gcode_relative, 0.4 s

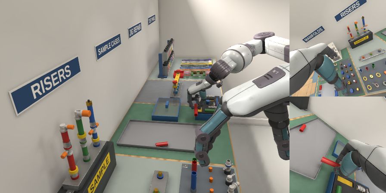R 552 -415 107, 0 -9 -100, 98 -21 2, 6, tips 21 38 153, 24 73 155, 9 55 83. L 584 419 445, 0 -1 -100, -100 0 0, 119, tips 21 14 152, 30 -130 154, 6 -130 154. Base. Camera 723 761 714, 9 -91 -41, -100 -7 -6

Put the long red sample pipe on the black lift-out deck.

T1 G91 G1 X-29.1 Y-78.0 Z-2.4 A-1.6 B0.9 C0.0 S0.0
